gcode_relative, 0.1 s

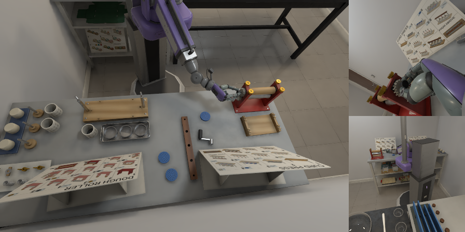R 690 164 990, 36 93 0, 93 -36 -9, 14, tips 15 32 122, 24 62 122, 6 61 123, -8 29 64, -17 31 57. Base. Camera 949 -412 1705, -35 26 -90, 47 88 7

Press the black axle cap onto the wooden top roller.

G91 G1 X0.0 Y0.0 Z0.0 A0.0 B0.0 C0.0 S0.0
